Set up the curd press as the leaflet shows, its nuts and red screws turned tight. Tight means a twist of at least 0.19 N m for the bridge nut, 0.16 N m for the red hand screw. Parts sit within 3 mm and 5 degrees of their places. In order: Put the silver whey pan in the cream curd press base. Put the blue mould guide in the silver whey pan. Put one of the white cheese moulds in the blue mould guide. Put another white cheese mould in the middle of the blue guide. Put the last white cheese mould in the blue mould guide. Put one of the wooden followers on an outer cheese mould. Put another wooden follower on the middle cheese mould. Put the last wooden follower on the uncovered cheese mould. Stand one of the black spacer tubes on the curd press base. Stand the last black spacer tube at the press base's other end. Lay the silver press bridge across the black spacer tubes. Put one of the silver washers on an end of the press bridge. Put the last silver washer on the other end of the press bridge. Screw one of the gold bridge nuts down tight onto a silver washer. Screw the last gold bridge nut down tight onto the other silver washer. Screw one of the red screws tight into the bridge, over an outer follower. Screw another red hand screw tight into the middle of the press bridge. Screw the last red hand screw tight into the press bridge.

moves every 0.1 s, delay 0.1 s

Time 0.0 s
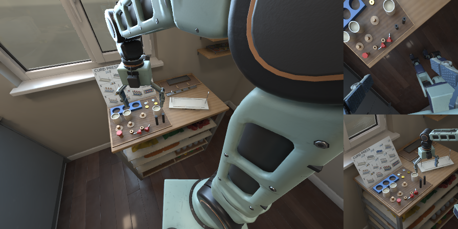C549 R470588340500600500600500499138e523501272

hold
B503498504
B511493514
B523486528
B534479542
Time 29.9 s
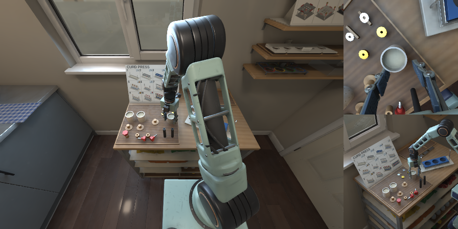C549 R497655373500600500589500454050e510522313

hold
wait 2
R501490503500500500529
R502479506
R505471513
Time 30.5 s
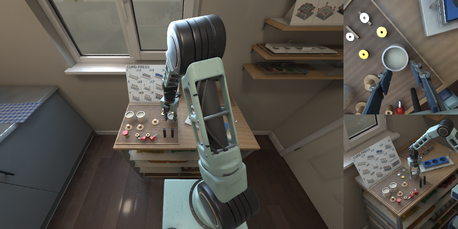C549 R497652374500600500589500454057e511520311

R508471520
R507484517
R503500509
hold
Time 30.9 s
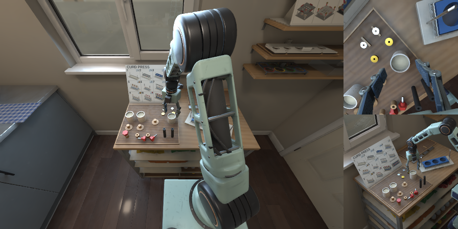C549 R499643380500600500589500454078e513520311

hold
hold
R500507500
R500515500
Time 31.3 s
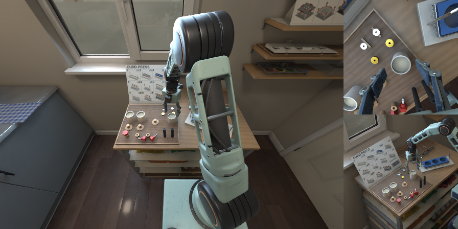C549 R499643381500600500589500454078e513520312

R500520499
R500520500
R500517500
R500513500
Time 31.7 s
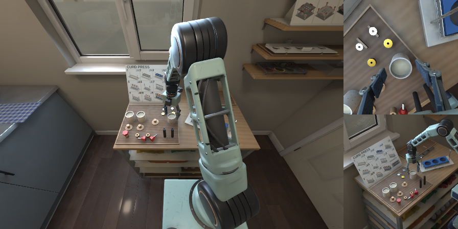C549 R499651381500600500589500454078e512523315

R500507500
hold
hold
R500500500500500500471
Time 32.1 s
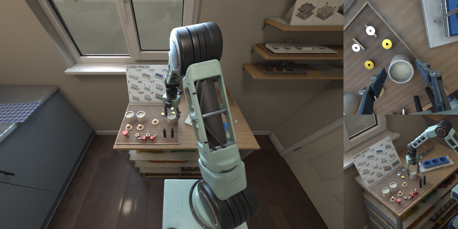C549 R499655381500600500589500454078e512525317

hold
hold
hold
hold
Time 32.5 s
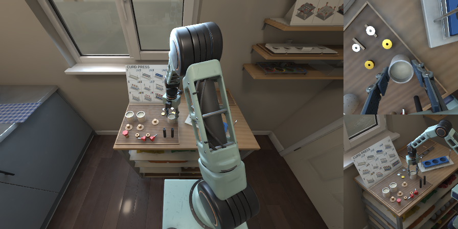C549 R499655381500600500589500454057e512525317

hold
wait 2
R507490498500499500500
R516480496500497500500
R531474494500495501500
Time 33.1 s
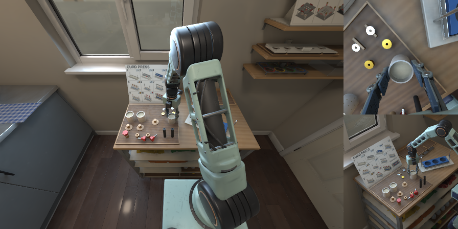C549 R501653380500600500589500454057e513524316

R542474491500494500500
R549476490500493500500
R551478489500493500500
R552481490499492500500
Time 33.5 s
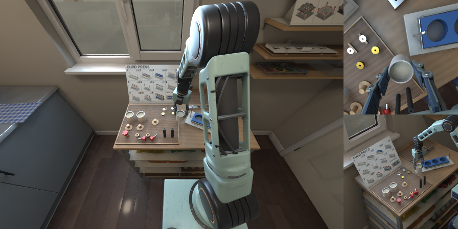C549 R517643377499600501593501462057e522516309

R551484490499491499500
R553487489499491499500
R553490489500491499500
R554494489500491500500
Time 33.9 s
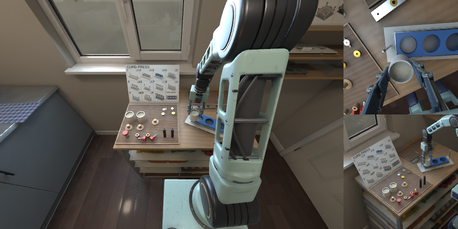C549 R539636372500600501597501475057e532512303

R554497488500491500500
R553501489500492500500
R553505489500493499500
R550509490500493499500
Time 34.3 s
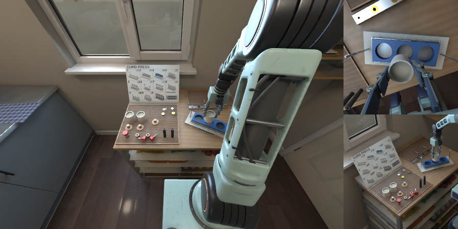C549 R563634367499600501599501488057e542511301

R544512491500494499500
R530514494500496499500
R514514498500498499500
R504509499
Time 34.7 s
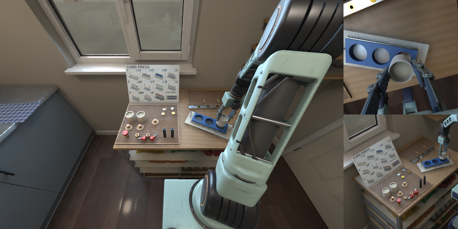C549 R581639363499600501600501496057e550513303

hold
hold
hold
hold
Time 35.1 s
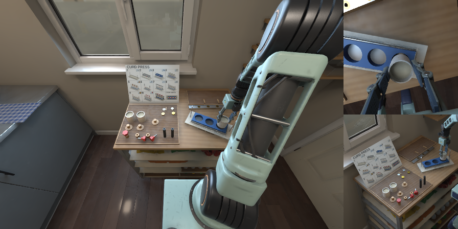C549 R583642363500600501600500497057e551514304

R500502500
R500504500
R500505499
R500505499
R500505499
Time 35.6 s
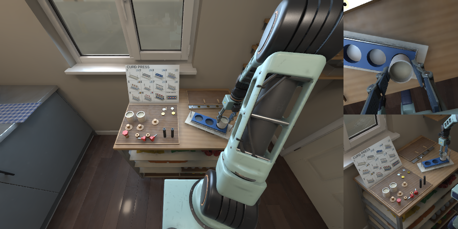C549 R583643363500600501600500497057e551515305

R500505500
R500504500
R500504500
R500505500
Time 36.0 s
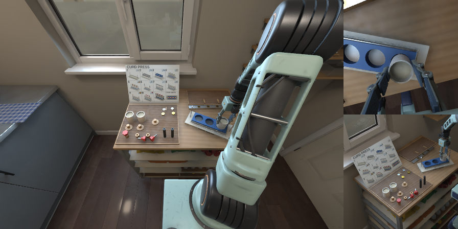C549 R583645363500600501600500497057e552516306

R500505500
R500505500
R500505500
R500505500
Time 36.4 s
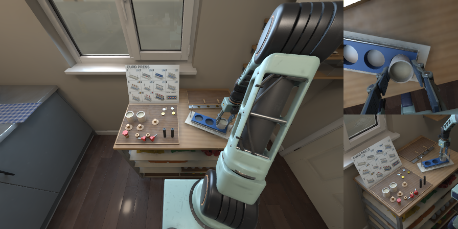C549 R583648363500600501600500497057e552517308

R500505500
R500505500
R500504500
hold
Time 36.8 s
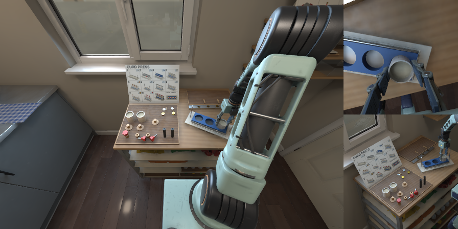C549 R583650363500600501600500497057e553518309

R500500500
hold
hold
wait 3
R500500500500500500515
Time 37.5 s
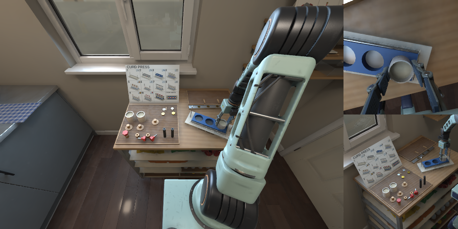C549 R583650363500600501600500497057e553518309

hold
hold
hold
hold
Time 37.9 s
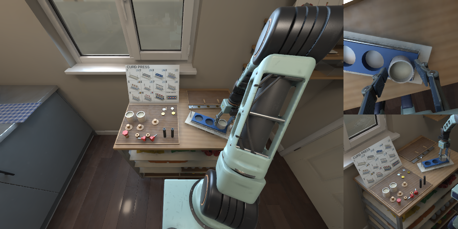C549 R583650363500600501600500497072e553518309

hold
R498487500
R493475501500499500500
R477471503500497500500
R461473505500494500500
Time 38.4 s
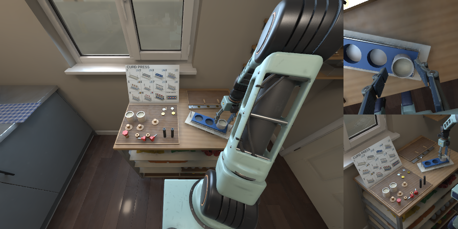C549 R580643363500600501600500498072e551515306

R452476507500493500500
R450479508499493500500
R450483508499494501500
R448485508500494501506
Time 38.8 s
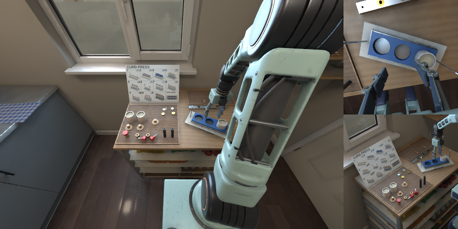C549 R560633367500600501600499508072e542510300

R447487508500493500500
R448491508500492500500
R447494508500492501500
R446496508500492501500
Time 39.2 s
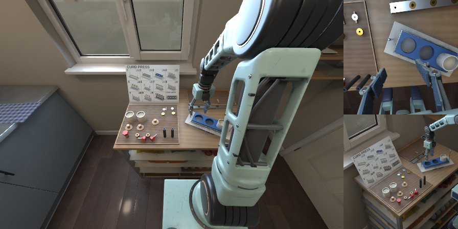C549 R537629370500600501598499519078e535509297

R446500508500492500500
R446502509500492500500
R446503509500493501500
R446504508500493501500
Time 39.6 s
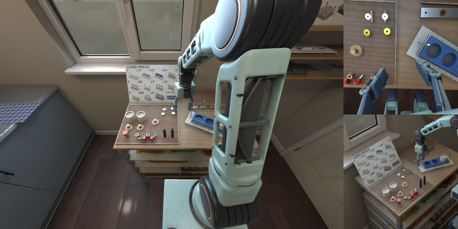C549 R514628373501600501595499530078e528510300

R446505508500492501500
R446505508500492501500
R447505508500492500500
R447506508501492500500
